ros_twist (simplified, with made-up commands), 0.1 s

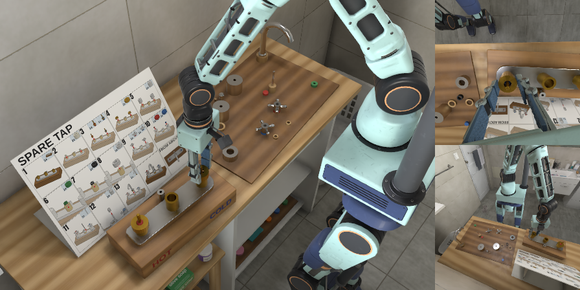R 356 288 138, 0 0 -100, -18 98 0, 41. Base. Camera -144 858 1126, 40 -51 -76, -79 -61 -1

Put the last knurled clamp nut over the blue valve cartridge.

twist: {linear: {x: -0.001, y: -0.007, z: -0.012}, angular: {x: 0.00, y: 0.00, z: 0.04}}
gripper: {position: 0.030}
cmd_vel: {linear: {x: 0.000, y: 0.000}, angular: {z: 0.00}}
